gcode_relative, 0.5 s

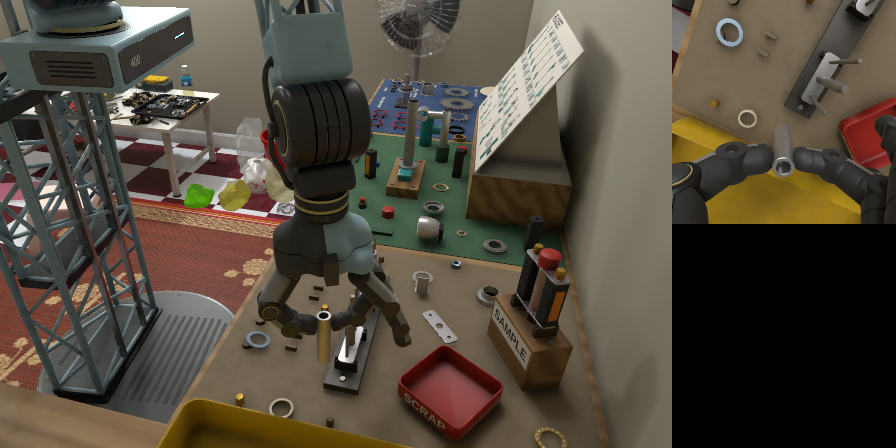R 565 -444 895, 1 -1 -100, 95 30 1, 14, tips 0 -21 157, 30 97 175, 0 17 159, -30 96 175. Base. Camera 634 -916 1359, -10 84 -54, 99 12 0

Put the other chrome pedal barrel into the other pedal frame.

G91 G1 X32.0 Y50.0 Z55.1 A0.4 B0.3 C-13.6 S0.4
M100 (index) 0.0 -3.4 0.9
